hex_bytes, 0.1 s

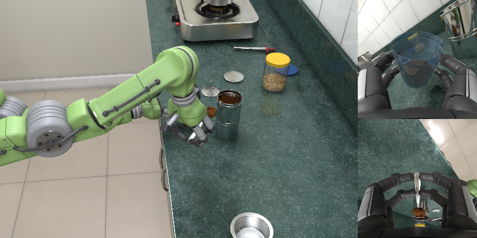R 37 725 818, 16 97 18, -81 2 59, 8, tips 18 -13 130, 18 11 130, -18 9 131, -18 -10 131. L 18 778 1078, 91 -2 41, 36 53 -77, 71, tips 18 43 146, 18 -44 146, -18 -42 146, -18 42 146. Camera 864, 0 63 78, 100 0 0

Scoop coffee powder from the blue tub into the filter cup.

75B83E82F82C7D288EFFF8008008008008008008008008008008008007FA8038097F68027EE8DF800800800800800800800800800800800800
